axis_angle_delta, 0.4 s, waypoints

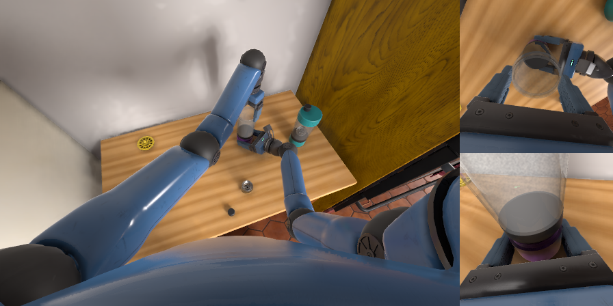R 615 -129 21, 63 68 -36, 73 -68 0, 74. L 617 -126 193, 0 0 -100, -72 -69 0, 79. Base. Camera 96 -7 795, 49 -5 -87, -9 -100 0

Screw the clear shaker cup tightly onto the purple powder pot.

right position: 0.0 0.0 -0.1; rotation: -0.91 0.41 0.01 0.2; gripper: 6.5
left position: -0.2 -0.2 -1.2; rotation: -0.49 0.19 0.85 0.1; gripper: 7.0
